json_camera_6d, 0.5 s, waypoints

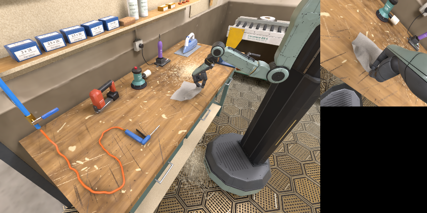R 279 -141 1070, 27 80 54, -82 -10 56, 0, tips 20 47 148, 22 66 149, 8 54 76, -13 52 68. Camera 1593, -3 -74 -67
{"arm": {"position": [0.279, -0.141, 1.070], "rotation": [-0.502, 0.593, -0.630, -0.821, -0.097, 0.563], "gripper": 0.000, "thumb": [0.020, 0.047, 0.148], "index": [0.022, 0.066, 0.149], "middle": [0.008, 0.054, 0.076], "ring": [-0.013, 0.052, 0.068]}}

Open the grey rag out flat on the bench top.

{"arm": {"position": [0.308, -0.101, 1.081], "rotation": [-0.514, 0.585, -0.627, -0.797, -0.055, 0.602], "gripper": 0.000, "thumb": [0.020, 0.054, 0.145], "index": [0.023, 0.059, 0.147], "middle": [0.008, 0.054, 0.076], "ring": [-0.013, 0.052, 0.068]}}
